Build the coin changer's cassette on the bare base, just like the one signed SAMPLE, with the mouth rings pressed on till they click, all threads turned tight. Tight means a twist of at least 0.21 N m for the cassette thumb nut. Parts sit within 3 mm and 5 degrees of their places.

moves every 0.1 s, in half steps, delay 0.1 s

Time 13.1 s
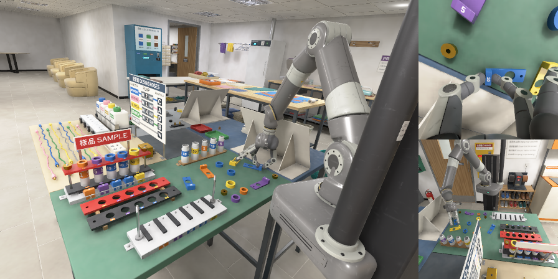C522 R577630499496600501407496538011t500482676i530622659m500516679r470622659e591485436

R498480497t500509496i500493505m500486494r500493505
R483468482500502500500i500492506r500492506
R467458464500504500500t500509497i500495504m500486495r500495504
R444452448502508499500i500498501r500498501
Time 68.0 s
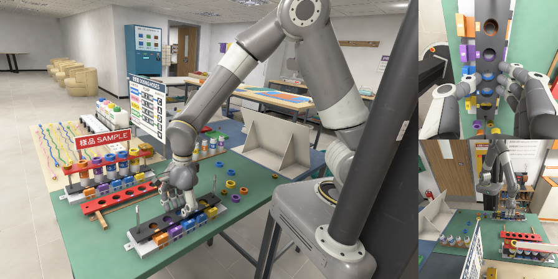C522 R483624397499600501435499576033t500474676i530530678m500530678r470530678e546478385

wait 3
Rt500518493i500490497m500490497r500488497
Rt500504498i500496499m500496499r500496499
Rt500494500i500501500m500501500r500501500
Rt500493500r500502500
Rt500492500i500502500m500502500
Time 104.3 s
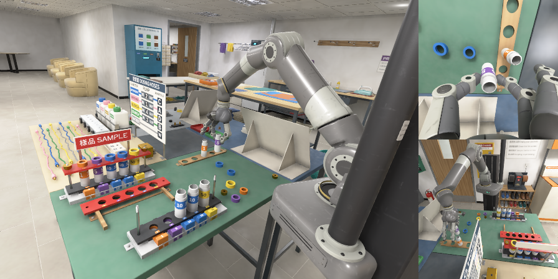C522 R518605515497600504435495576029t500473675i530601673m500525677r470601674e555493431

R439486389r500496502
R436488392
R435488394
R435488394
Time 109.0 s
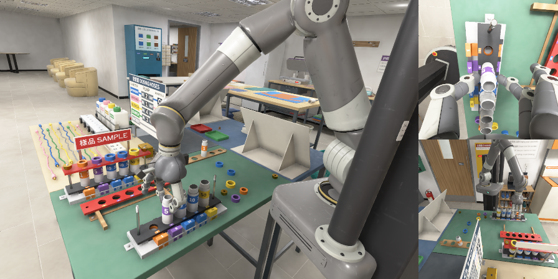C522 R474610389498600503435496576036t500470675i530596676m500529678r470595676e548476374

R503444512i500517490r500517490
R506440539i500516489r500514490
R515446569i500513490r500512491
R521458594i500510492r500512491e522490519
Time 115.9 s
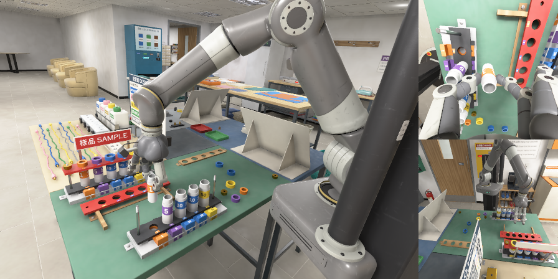C522 R459604400498600503436496576027t500475675i530607671m500525678r470595676e540481376

R523510411
R525514436
R521518462e506498477
R512518482e499502484
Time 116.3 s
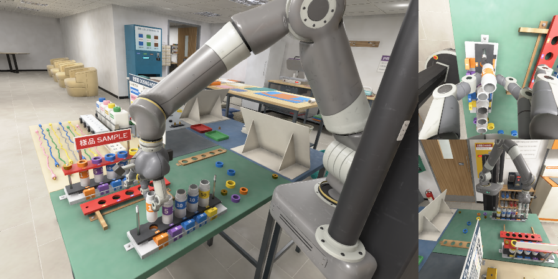C522 R464607381498600504435496576027t500475675i530607671m500525678r470595676e544479367

R504514492e495504496
R500508500e496504501
Re498502501
hold
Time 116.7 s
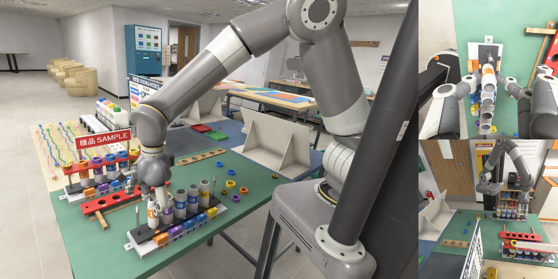C522 R465609381498600503435496576027t500475675i530607671m500525678r470595676e544479367

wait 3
R502500499
R502504499
R502508499
R501508502502502499500
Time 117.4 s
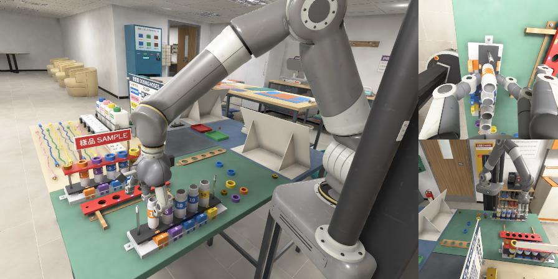C522 R465609380498600503435496576027t500475675i530607671m500525678r470595676e543479367

R501508502
R500508500500500500500
R502508499
R502508499
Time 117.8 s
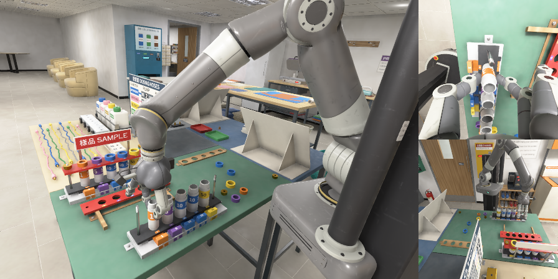C522 R465611380498600504435496576027t500475675i530607671m500525678r470595676e542480366

R500506500
hold
hold
Rt500510497i500501499m500489496r500499500
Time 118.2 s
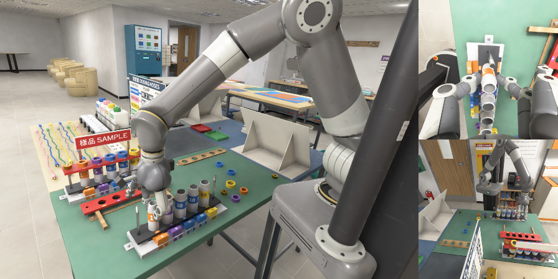C522 R465612380498600504435496576027t500475675i530607671m500525678r470595676e542481366

Rt500500502i500499500m500495500
Rt500475508m500520506r500498500
Rt500451507i500495502m500549505r500497501
Rt500440499i500491503m500553502
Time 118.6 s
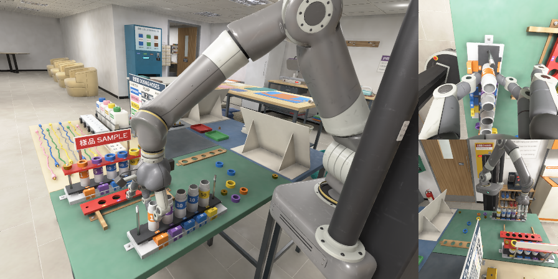C522 R465612380498600504435496576034t500470678i530601674m500528680r470593677e542481366

Rt500453493i500496501m500537497r500498501
Rt500475493m500522494
Rt500488496i500498500m500514496
Rt500494498m500509497
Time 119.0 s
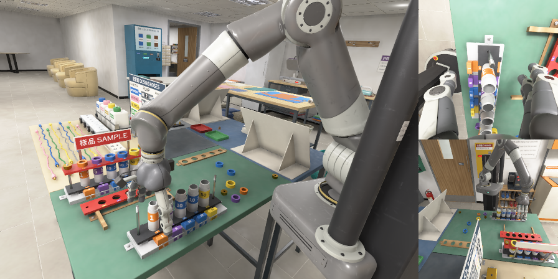C522 R465613380498600504435496576145t500413678i530594677m500581681r470591678e542481366

Rt500500499i500493501m500499499r500495501
R500496500t500510499i500487500m500489499r500487500
R500490500m500489499r500488500
R501478502t500509499i500490499m500490499r500490499
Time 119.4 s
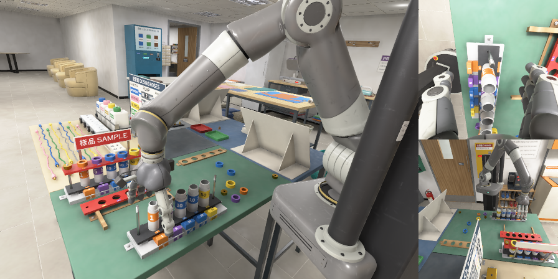C522 R465612380498600504435496576148t500413677i530585679m500584679r470584679e542481366

R499470503t500508499i500489499m500489499r500489499
R496460508t500507500i500489500m500488500r500488500
R491452511t500507500i500488500m500487500r500488500
R484448520t500507499i500487500m500487500r500487500
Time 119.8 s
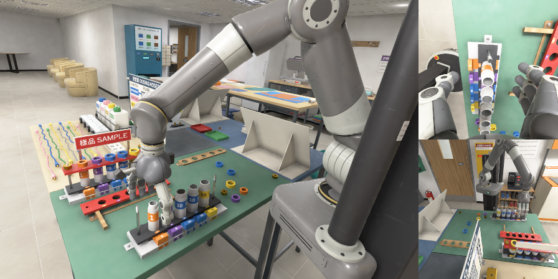C522 R464606381498600504435496576122t500424676i530570678m500569678r470569678e545478367

R481450529t500508499i500488500m500487500r500488500
R473462539t500508499i500488500m500487500r500488500
R468476545t500509500i500488500m500487500r500487500
R460492553t500510500i500489500m500495500r500490500
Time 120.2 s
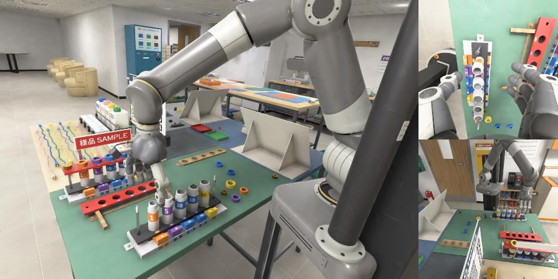C522 R460595387498600504435496576098t500432676i530555678m500553678r470554678e546478370

R456506557498500501500t500511500i500495500m500495500r500495500
R458520559t500512500i500496500r500497500
R459528561t500511500
R458534559500500500500t500501500i500499500m500499500r500499500
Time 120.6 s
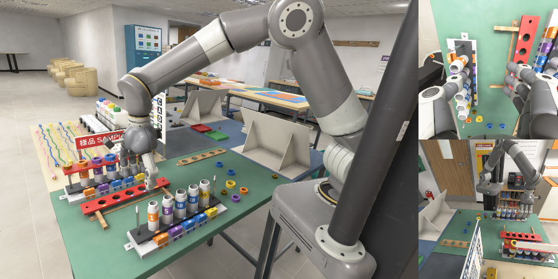C522 R449597401498600503435497576076t500445676i530546678m500545678r470545678e535486376

R459540558t500503500i500497500m500497500r500497500
R460542555t500503500i500499500m500499500r500499500
R463542553t500505500
R465540549499500503500t500501500
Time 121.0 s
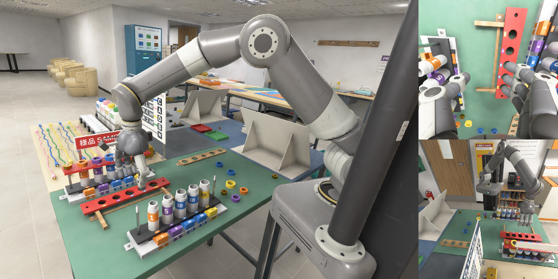C522 R441605412499600503435498576071t500449676i530544678m500543678r470543678e527494381

R469538544t500504500i500498500m500498500r500498500
R474532536t500503500i500501500m500501500r500501500
R478526529t500504500i500499500m500499500r500499500
R485522522t500501500i500501500m500501500r500501500
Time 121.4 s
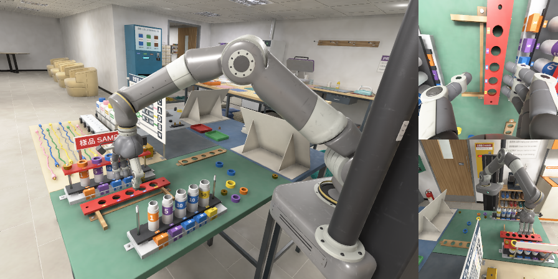C522 R433614423499600502435498576067t500453676i530543678m500543678r470543678e518506389

R492520513
R496516505
R498510501
R500506500500500500500
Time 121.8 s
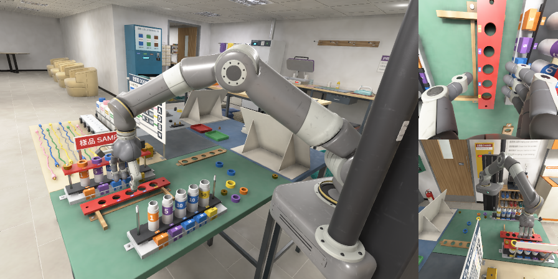C522 R432618425498600502435497576067t500454676i530544678m500544678r470543678e516509390

R501504502
hold
R500500500
hold
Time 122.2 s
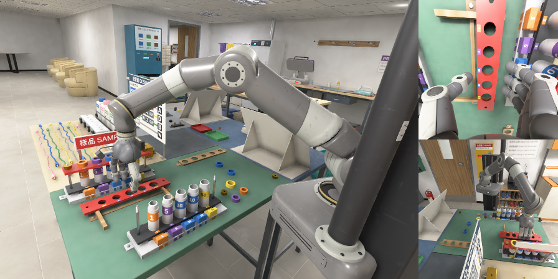C522 R432619426499600502435497576067t500454676i530544678m500544678r470543678e516509390

hold
hold
R500510500
R500524500
R500538500
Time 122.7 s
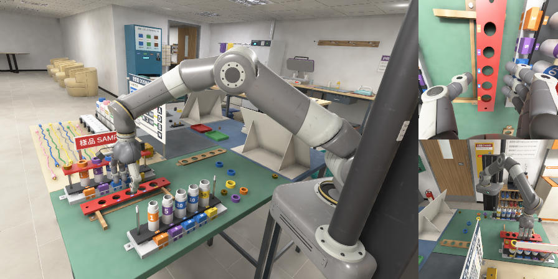C522 R431620426499600502435497576067t500454676i530544678m500544678r470543678e516510390

R502542499
R502536499
R503526498t500504500i500496500m500496500r500496500
R502514499t500505500i500495500m500495500r500495500
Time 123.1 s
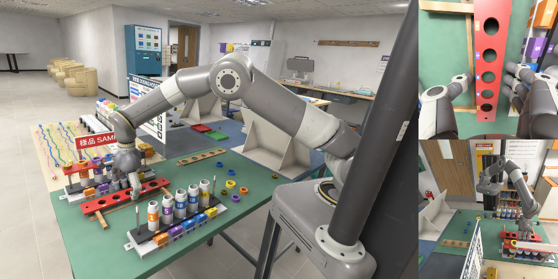C522 R432629425499600502435498576067t500454676i530544678m500544678r470543678e514514391

R502506499t500505500i500495500r500495500
Rt500505500i500495500m500495500r500495500
Rt500505500i500495500m500495500r500495500
Rt500505500i500495500m500495500r500495500
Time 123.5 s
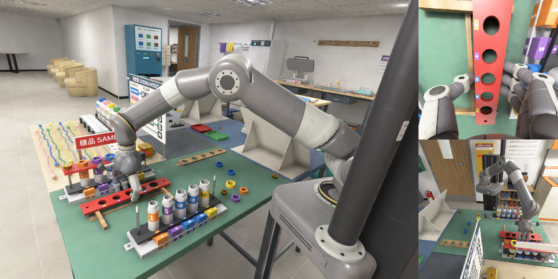C522 R432630425499600502435497576056t500459676i530538678m500538678r470538678e514514391

Rt500505499i500498500m500498500r500498500
Rt500515497i500494499m500494499r500494499
R500490500t500525493i500489497m500489497r500489497
R502478499t500527492i500486497m500487497r500486497
R511462495t500527492i500485497m500485497r500485497
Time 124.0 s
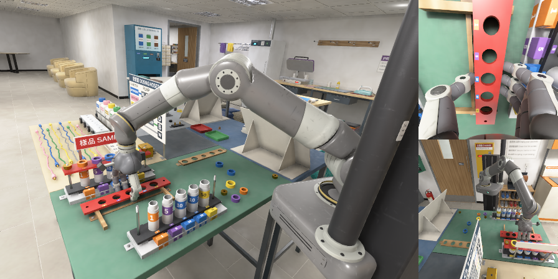C522 R432628425499600502435497576052t500461676i530537678m500537678r470537678e514513391

R524446486
R546436475e539432472
R568432462
R582432453
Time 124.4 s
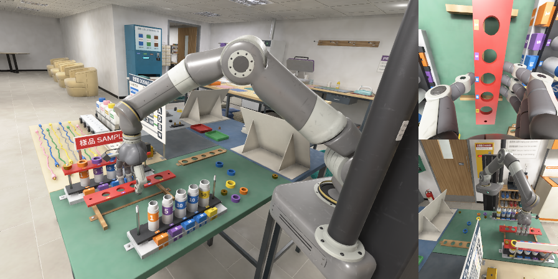C522 R439617421498600502435497576052t500461676i530537678m500537678r470536678e520503388

R588434452
R591438449
R595442447
R596450449
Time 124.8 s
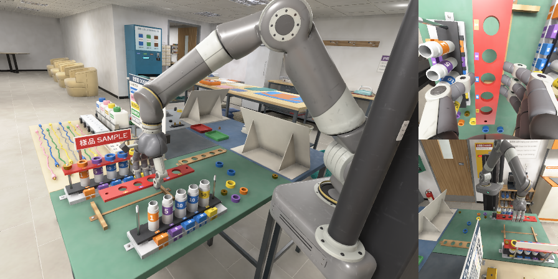C522 R459603410497600502435496576052t500461676i530537678m500537678r470536678e537484380

R594458450
R583474455
R567490460
R546506475
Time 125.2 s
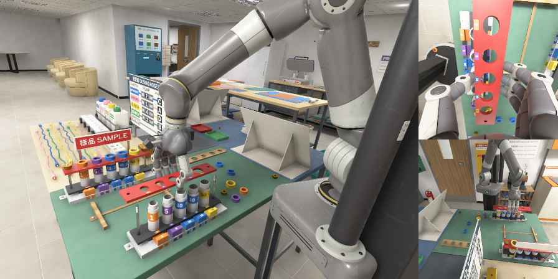C522 R479596400497600502436496576052t500461676i530537678m500537678r470536678e557471376

R526516485
R510516493
R502508499
hold
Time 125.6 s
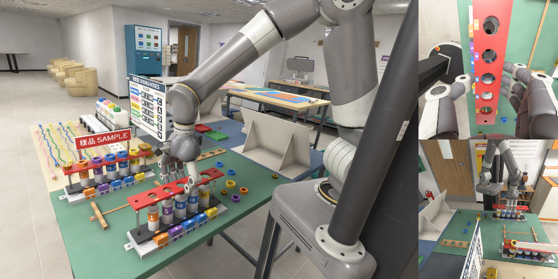C522 R483599397498600502435497576052t500461676i530537678m500537678r470536678e561470375

R501500502
hold
R502500499
hold
hold
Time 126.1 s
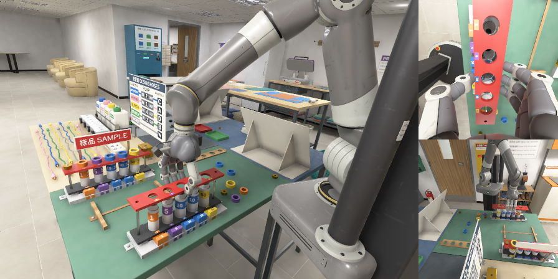C522 R484599397499600502435497576052t500461676i530537678m500537678r470536678e561470375

hold
R500500500
R498504501
R498506501
R501508502
R503510501
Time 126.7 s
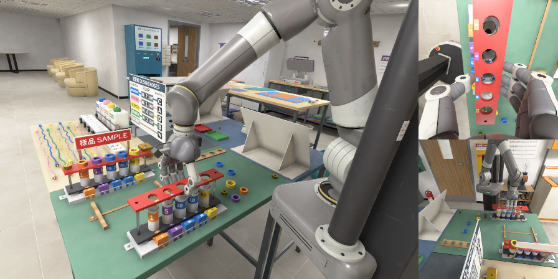C522 R483600397499600502435497576052t500461676i530537678m500537678r470536678e560470375

R500510500
R500510500
R500510500
R502510499
